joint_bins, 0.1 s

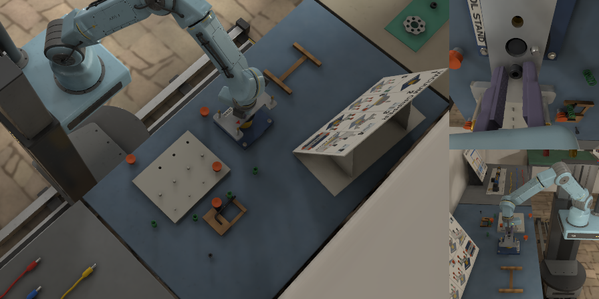R joints 45 45 -32 92 13 61 60, 300 -505 905, 1 1 -100, 28 -96 -1, 18. Torso joints 500. Base. Camera -267 -945 2387, 28 25 -93, 70 -72 2

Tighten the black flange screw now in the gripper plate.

134 125 140 129 118 123 94 63 128 128 128 128
